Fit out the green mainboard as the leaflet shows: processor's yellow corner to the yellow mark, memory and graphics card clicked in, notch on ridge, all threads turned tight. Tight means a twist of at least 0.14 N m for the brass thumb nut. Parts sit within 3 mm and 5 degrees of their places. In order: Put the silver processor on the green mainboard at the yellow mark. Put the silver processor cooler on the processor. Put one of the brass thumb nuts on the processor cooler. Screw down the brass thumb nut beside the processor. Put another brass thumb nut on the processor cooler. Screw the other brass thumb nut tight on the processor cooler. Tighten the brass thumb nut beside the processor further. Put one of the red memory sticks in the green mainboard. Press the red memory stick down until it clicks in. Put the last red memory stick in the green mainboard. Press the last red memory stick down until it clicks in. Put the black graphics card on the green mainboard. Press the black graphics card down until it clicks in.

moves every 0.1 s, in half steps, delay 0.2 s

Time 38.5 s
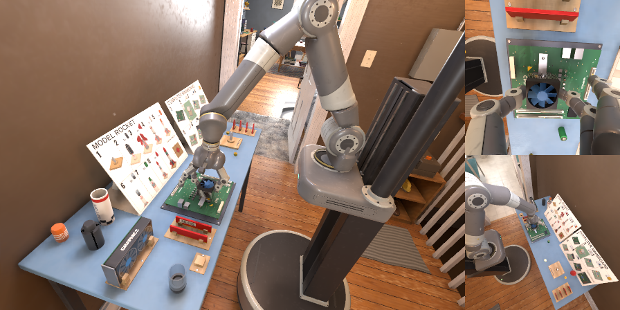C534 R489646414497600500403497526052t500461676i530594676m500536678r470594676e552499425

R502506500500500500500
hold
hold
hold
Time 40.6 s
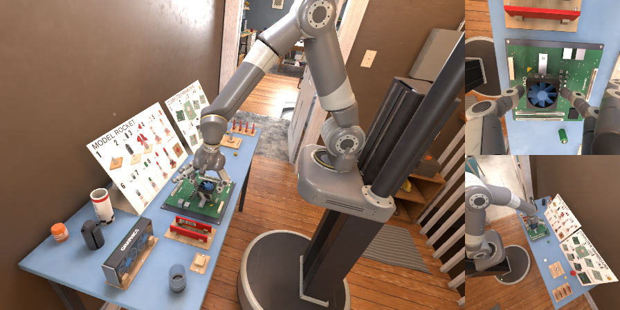C534 R489647414496600500403497526070t500453676i530621660m500546678r470624657e551500425

R498450500500500496500r500502498
R498460500500500496500
R500476500500500496500i500503497
R500490500r500503497
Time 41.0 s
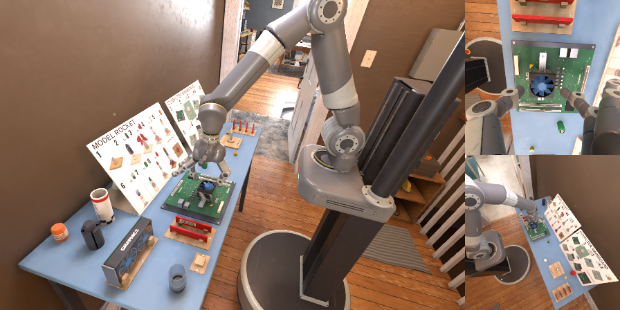C534 R489637414498600500403498526070t500453676i530620661m500546678r470623659e557497425

Ri500503497
Ri500503497
Ri500503497
R501494506t500508500i500507494m500492500r500502498
R502482516500502500500t500512500m500488500
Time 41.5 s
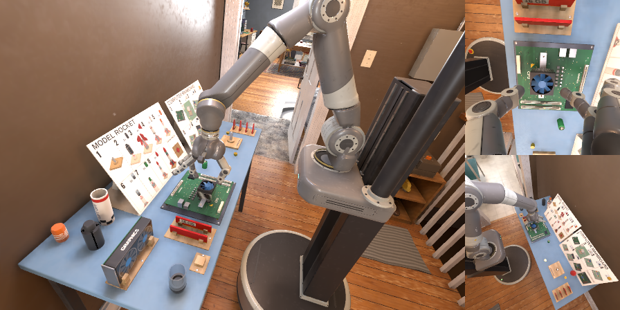C534 R489635414500600499403500526070t500453676i530617663m500546678r470622659e558496425

R506474538502510500500t500512500m500488500
R512476567502520500500t500512500m500488500
R514482587502534500500t500502499m500497499
R515490595502550498500t500508498i500498501m500488497r500501499
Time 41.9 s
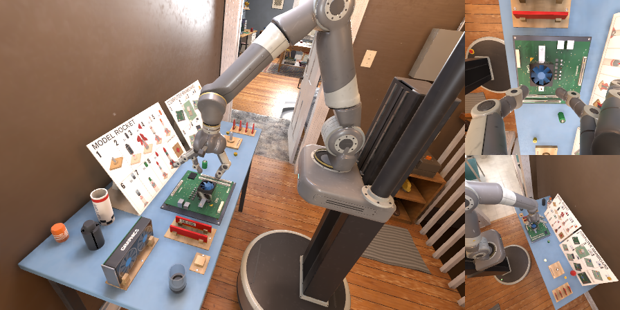C534 R490631420500600500405500531049t500463676i530624658m500535678r470621660e561495426

R512494591502560498500t500505500i500500499m500496500r500503497
R512496585502562500500t500507499i500499500m500491498r500502498
R513498581504562500500t500501501i500504496m500501502r500504496
R513500579504562498500t500502500i500505496m500496500
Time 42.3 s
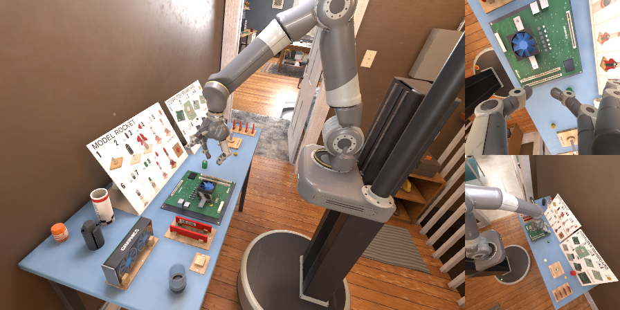C534 R493629441501600501424500565033t500470675i530620661m500526677r470620661e565493429

R511500579504562498500t500507498i500502498m500489497r500501499
R511500581502562498500t500500501i500503497m500501500r500503497e491508523
R511500581502560498500t500499501i500505496e487508526
R511500581502560498500r500503497e484510522
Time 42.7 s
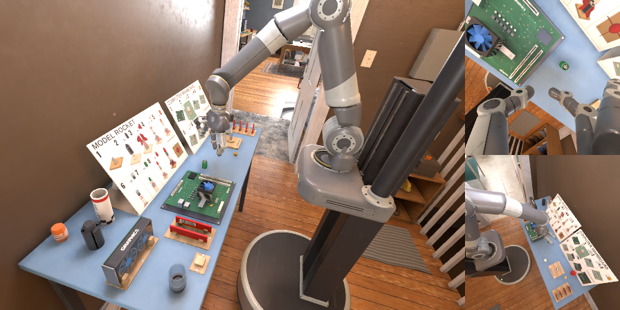C534 R496629458503600502464499593022t500474675i530619662m500519676r470619662e564494432

R511500579502562498500m500504501r500506494e482512520
R513500579502562496500e480514522
R511500581502560496500i500503497r500507494
R511502581502560498500
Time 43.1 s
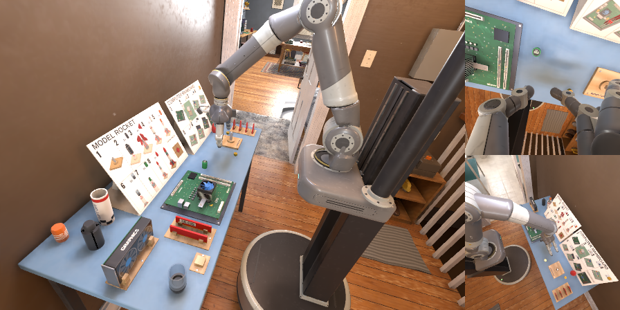C534 R498629476506600500511499599031t500472676i530623659m500526678r470618663e561496438

R511500581502560498500r500503497
R513500581500560498500i500503497r500503497
R513500581500562498500
R511500581500562498500r500505496
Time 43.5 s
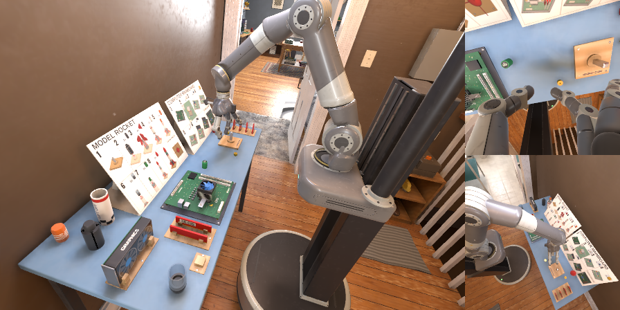C534 R501629494508600497555498583031t500472676i530622659m500526678r470622660e556500443

R511500581500560498500i500504496
R513500581498560498500
R513500581498562498500r500501499
R513500581500562498500
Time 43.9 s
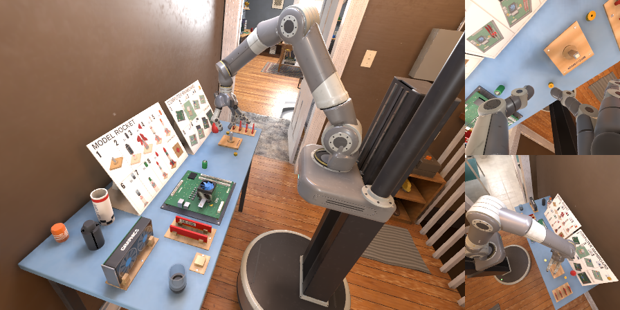C534 R503629512507599492587497548031t500472676i530622659m500526678r470624657e550506451

R513502581500560500500
R513504581498560500500
R513506581498562500500
R513510581498562500500
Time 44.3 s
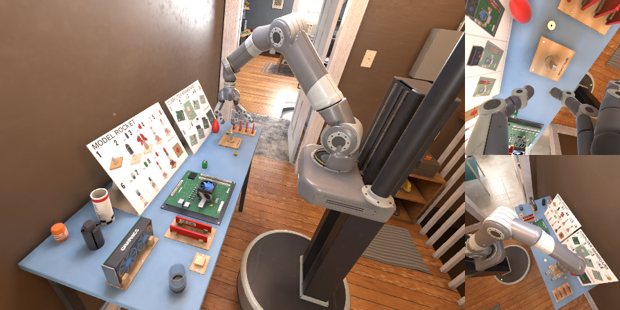C534 R506629530504599488600497502031t500472676i530622659m500526678r470625657e546514460

R513522581498560500500
R514538585498560502500e499558561
R513556577500550502500e500560558
R510572557500532502500
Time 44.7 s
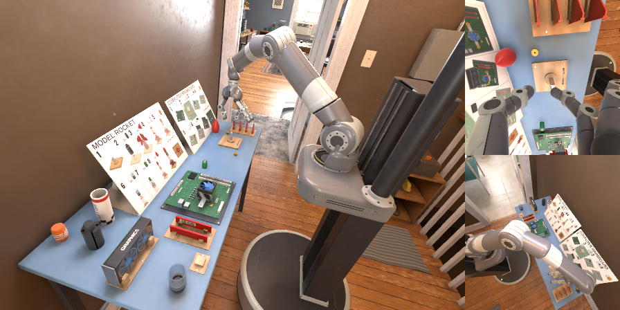C534 R508633549498599485590495456031t500471676i530622659m500526678r470625657e543525472

R506572532502516502500
R501556512502506502500
R498530502
R500512500
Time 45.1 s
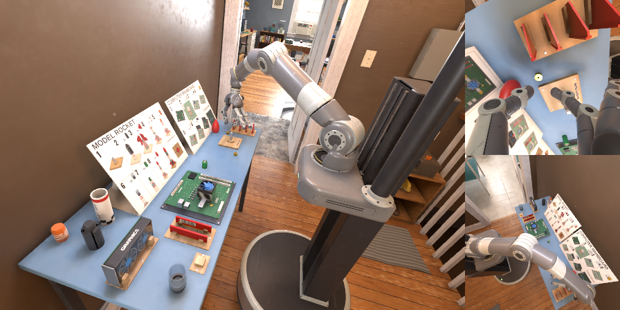C534 R510648559494599485578495437031t500471676i530622659m500526678r470625657e542539483

R500502498502500500500
hold
hold
hold
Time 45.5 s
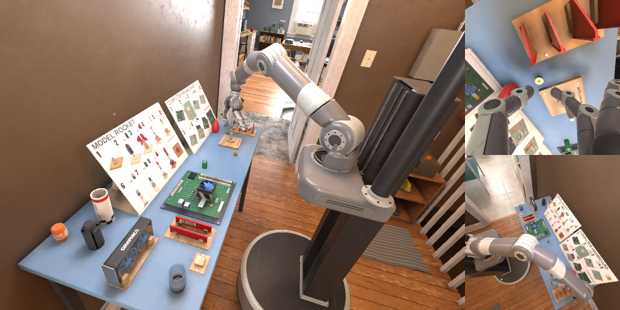C534 R510650560494599486578496437031t500471676i530622659m500526678r470625657e542540484

R496512502
R494526503
R494540503
R496546500
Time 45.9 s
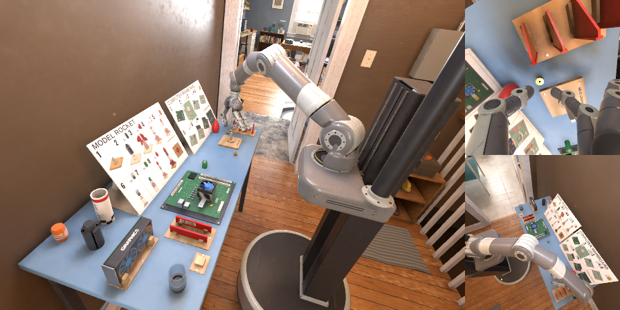C534 R510652560494599486578496437031t500471676i530622659m500526678r470625657e541541484

R498538500
R500526500
R500510500
R500502500
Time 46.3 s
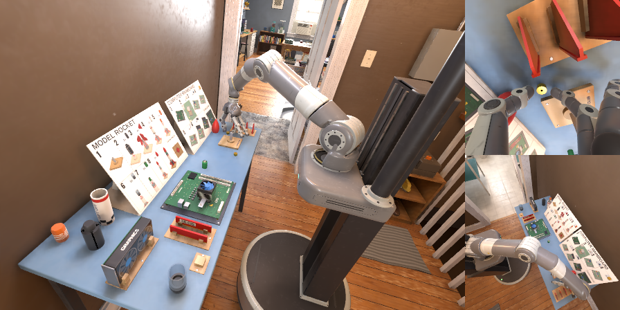C534 R509661560494599486578496437031t500471676i530622659m500526678r470625657e540547486

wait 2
Rt500505500i500503498m500496500
hold
Rt500505500m500496500
Rt500505500m500496500
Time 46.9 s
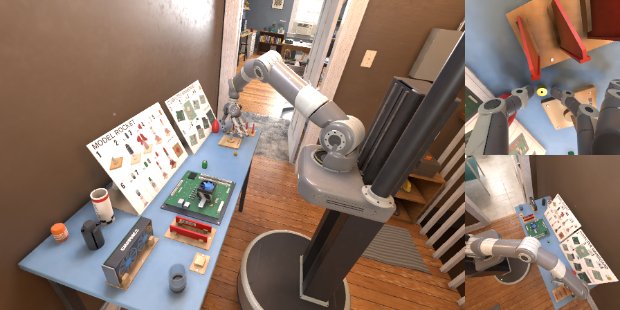C534 R509661560494599486578496437029t500473676i530623658m500525678r470625657e540547486

Rt500505500m500496500
Rt500505500m500496500
Rt500505500m500496500
Rt500501500m500499500
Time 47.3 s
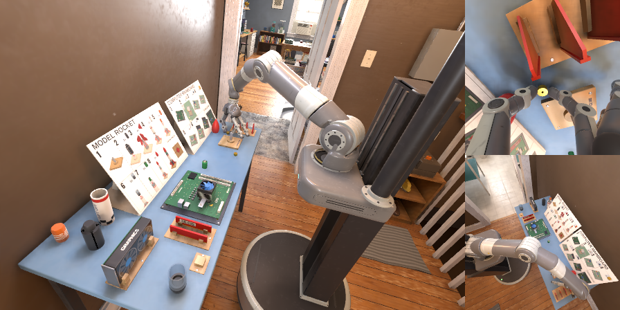C534 R509661560494599486578496437018t500478676i530624657m500520678r470625657e540547486

Rt500504498i500497502m500493497r500497502
Rt500508496i500493506m500486494r500493506
Rt500511495i500493506m500483493r500493506
Ri500492506r500492506
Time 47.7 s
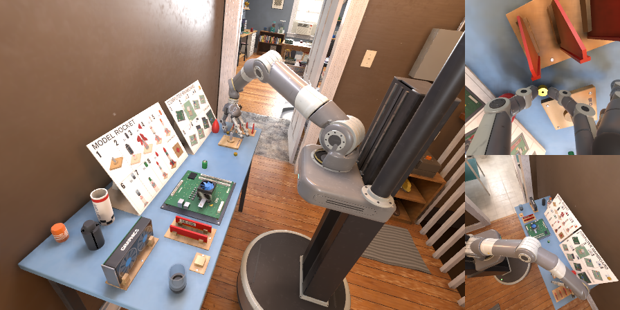C534 R509661560494599486578496437017t500480676i530624657m500519678r470624657e540547486

Ri500492506m500484494r500492506
Ri500492506r500492506
R500500500i500492505r500492505
Ri500492505r500492505
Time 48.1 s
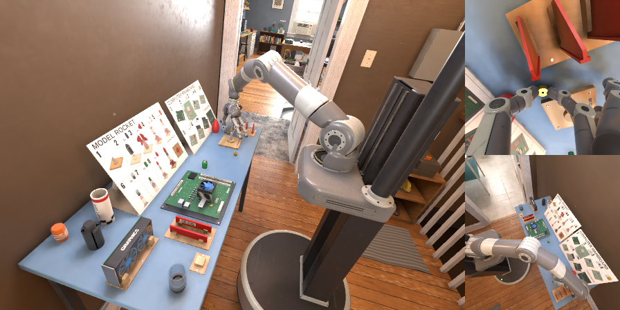C534 R509661560494599486578496437014t500481675i530614665m500518677r470614665e540547486

Ri500492505r500492505
R500494500i500492505r500492505
R500482500i500492504r500492505
R500462500
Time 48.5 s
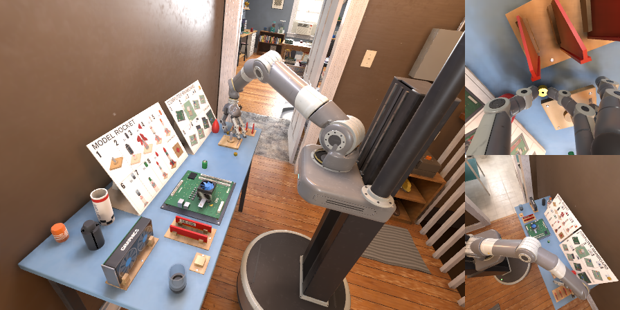C534 R509661560494599486578496437014t500481675i530604672m500518677r470605671e540547486

R500438500i500495502r500497501
R498418486498498500500
R496406464498494500500
R491416437500488500500i500498501r500498501
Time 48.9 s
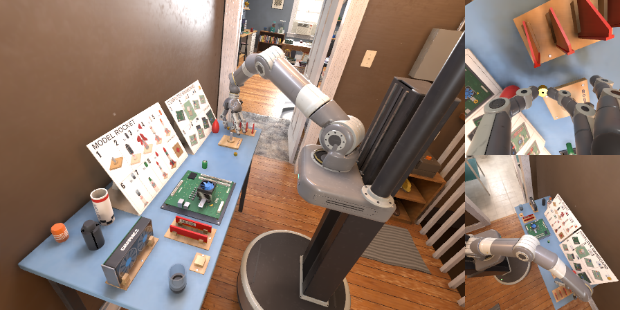C534 R509651560494599486578496437014t500481675i530597675m500518677r470598675e541543484

R488442407500482498500
R486470389498478498500
R485486381498476498500e508436429
R485494379498474498500
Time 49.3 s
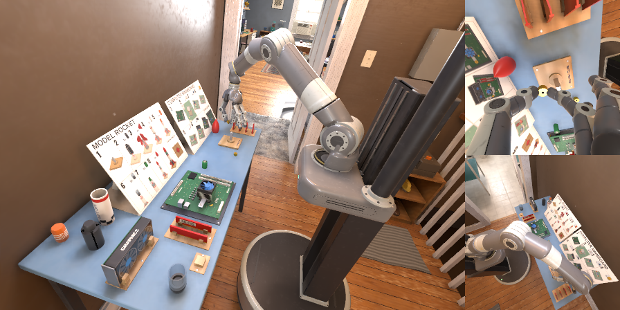C534 R507636547494599486583497444014t500481675i530595676m500518677r470596676e542527472

R485498379498474498500
R485502381500474498500
R485500381500476498500
R485498381498476498500
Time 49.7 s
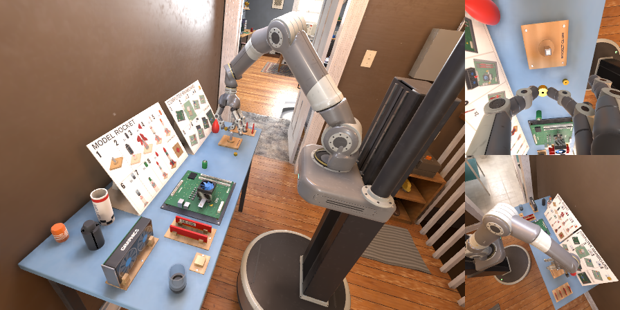C534 R504635517498599485593497463014t500481675i530595676m500518677r470596676e544514456

R485500383498474498500
R485500383498474500500
R485500381498474500500
R487500383500476498500
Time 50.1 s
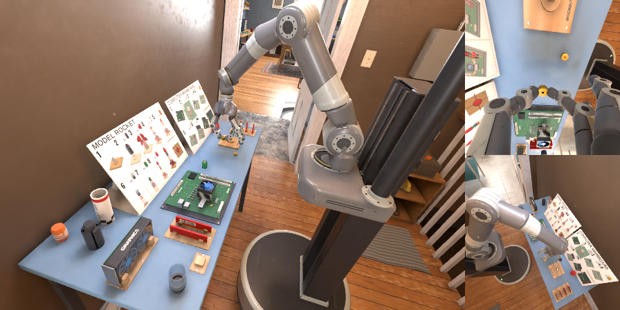C534 R501635494501599485598496479014t500481675i530595676m500518677r470596676e547505442

R487500383500476498500
R485500383498474500500
R485500381498474500500e518486464
R487504383500476498500e512490466
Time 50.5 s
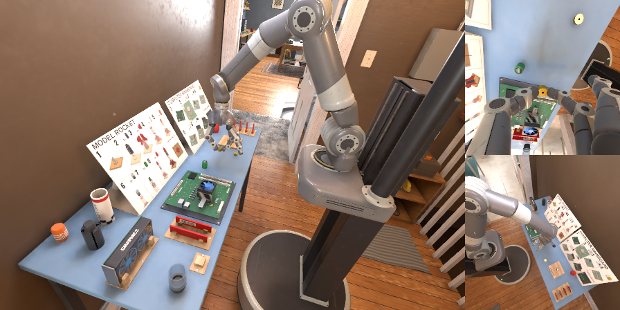C534 R498635465504599486600496501014t500481675i530595676m500518677r470596676e552500431

R485512385500478500500
R486530395498482500500
R489550419498488500500
R494558448
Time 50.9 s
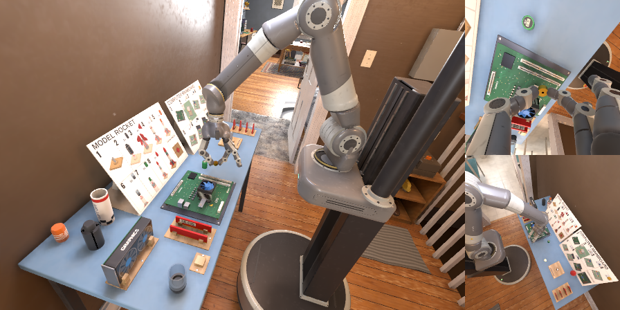C534 R495636442506599487598496517014t500481675i530595676m500518677r470596676e555498422

R498548478
R502530496
R502514502
hold
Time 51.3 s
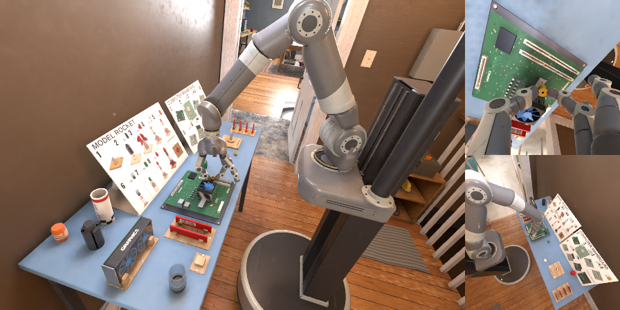C534 R494648429508599486597495522014t500481675i530595676m500518677r470595676e548502418

hold
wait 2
R496502500
R494506501
R496508500
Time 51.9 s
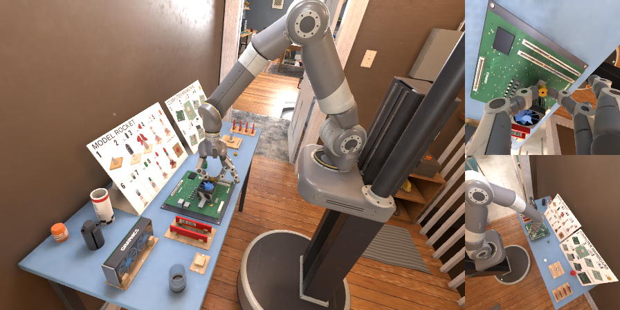C534 R494649429507599486597496522014t500481675i530595676m500518677r470595676e547503419

R498508500
R500508500
R500508500
hold
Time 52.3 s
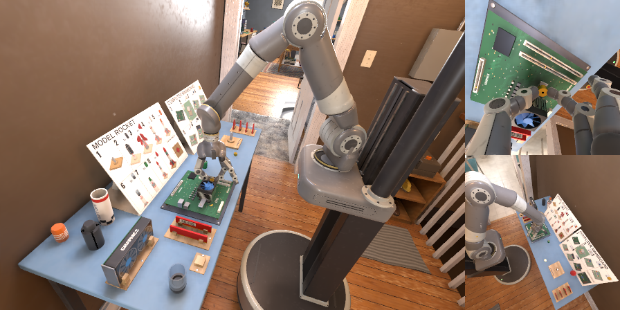C534 R493650429507599486597496522014t500481675i530595676m500518677r470595676e545504419

R500502500
hold
hold
hold
R500500500500522500500
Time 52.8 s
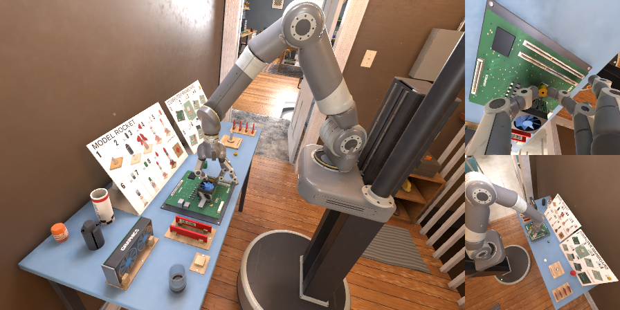C534 R493651429507599486597496522014t500481675i530595676m500518677r470595676e544505419

R500500500500546500500
R502500502500568500500
R502500502500582500500
R502500500500584500500
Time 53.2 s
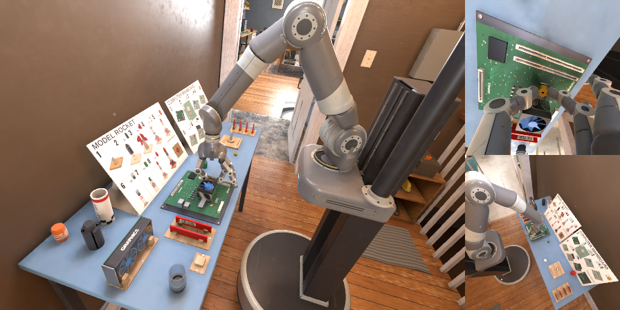C534 R493651429505599485600496505014t500481675i530595676m500518677r470595676e545504418

R502500500500576500500
R502500500500556500500
R502500500502534500500e503500475
R500500500502516500500
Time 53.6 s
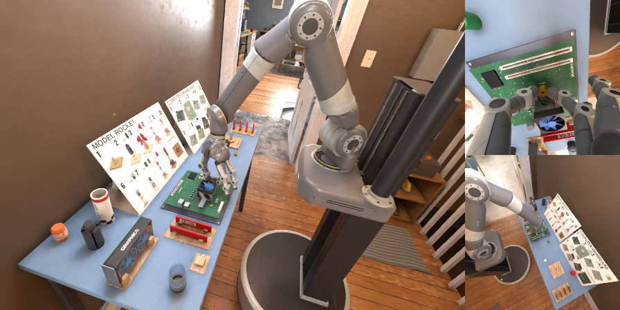C534 R493651429495599485581496442014t500481675i530595676m500518677r470595676e547503414

hold
hold
Rt500507498m500487496r500499500
Rt500502499m500496499
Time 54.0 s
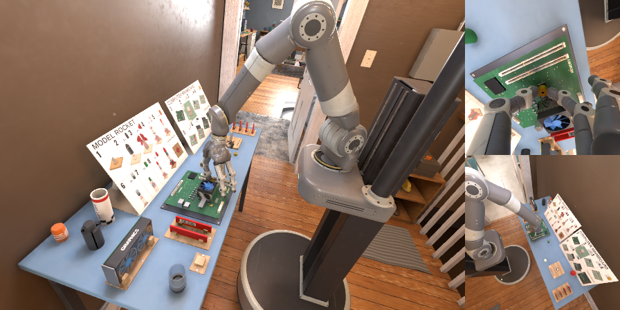C534 R493651429493599486574496433014t500481675i530595676m500518677r470595676e548503410

Rt500499500m500501500r500501500
Rt500498500m500502500r500501500
Rt500497500m500503500
Rt500496500m500504500
Rt500491500i500514492m500508500r500514492
Ri500517491r500521487
Ri500517490r500520487
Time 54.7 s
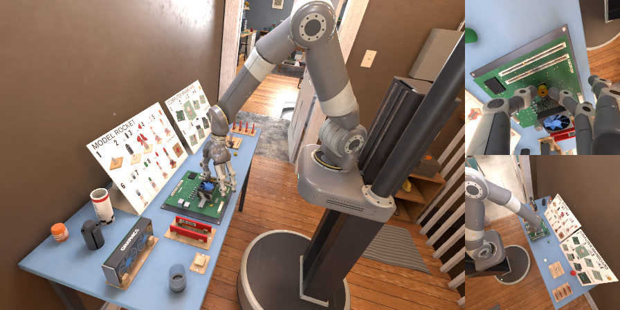C534 R493651429493599486574496433021t500478675i530595676m500522678r470596676e548503410

Ri500515490r500515489
Ri500514490r500510492
Rr500507494
R500500500502498498500i500506495r500505496
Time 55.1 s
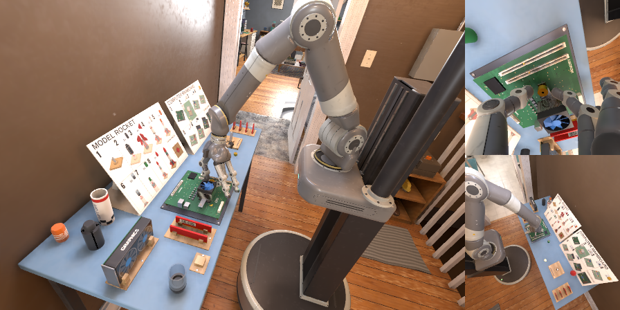C534 R493651429493599486574496433035t500470675i530613666m500528678r470617663e548503410

R500500498513480490500
R497502494522456483500e487522437
R495500494519438488500i500501499e488520445
R500500500509434495500
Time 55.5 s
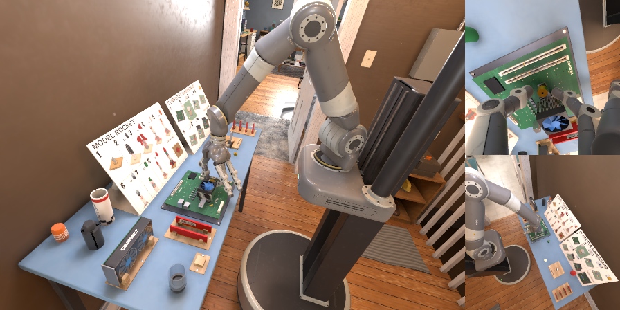C534 R493651429497599490578496438035t500470675i530623658m500528678r470625657e547503408

R510500517502458500500
R515502527500486500500
R510502519
hold
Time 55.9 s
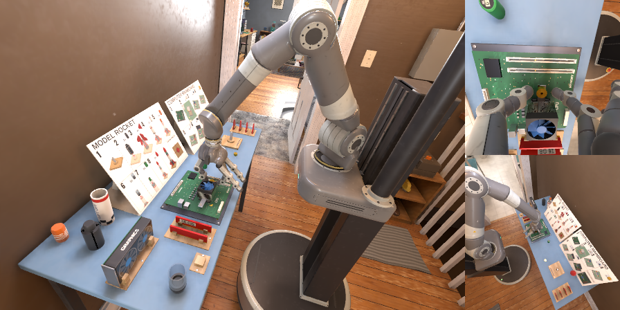C534 R494652430504600499597496474036t500470675i530624657m500528678r470625657e546505402

hold
hold
R496500468
R493500440
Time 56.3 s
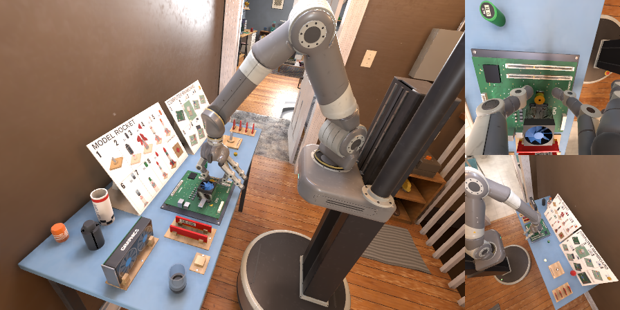C534 R495652433504600499597496475036t500470675i530624657m500528678r470625657e546505404

R504500459
R516500498
R515500523
R509500531t500501500
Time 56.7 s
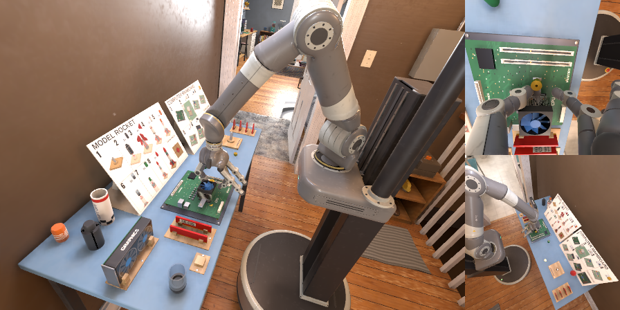C534 R496652425504600500597496475036t500470676i530624657m500528678r470625657e547505400

R517500530
R529500523t500505500
R535500508t500506499
R534502496t500508499
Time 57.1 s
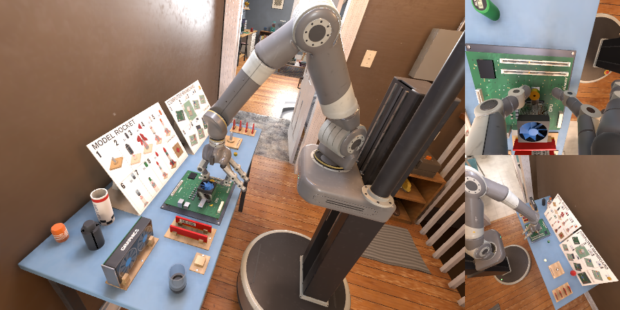C534 R498652430504600499597496475041t500465677i530624657m500528678r470625657e548504402

R525502503t500510498
R507502511t500511498
R471500507t500509498
R443500494t500501500
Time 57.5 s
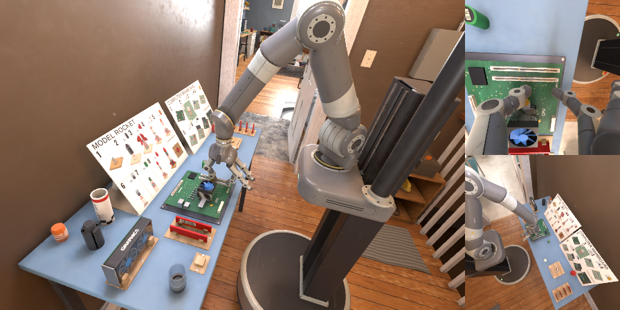C534 R503652432504600499597496474036t500469676i530624657m500528678r470625657e550502404

R454500465t500497500
R481500442
R506500463t500497500
R516500500t500498500
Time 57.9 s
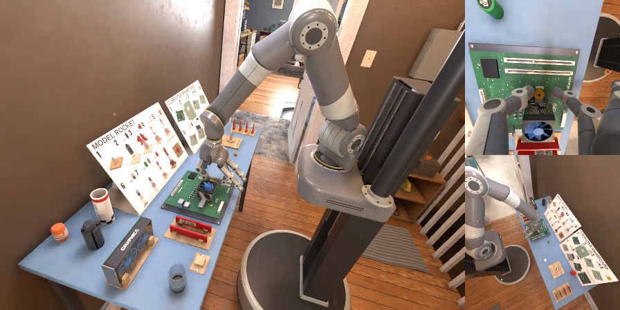C534 R495652430505600499597495475033t500472676i530624657m500528678r470625657e546505402

R513500523
R509500531
R517500530t500503500
R527500523t500505500
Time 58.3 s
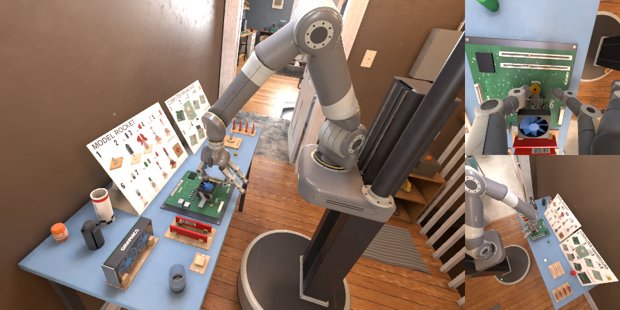C534 R496652427504600499597496475039t500466676i530624657m500528678r470625657e548505400

R535500508t500506499
R536500498t500508499
R525502503t500510498
R505502511t500511498
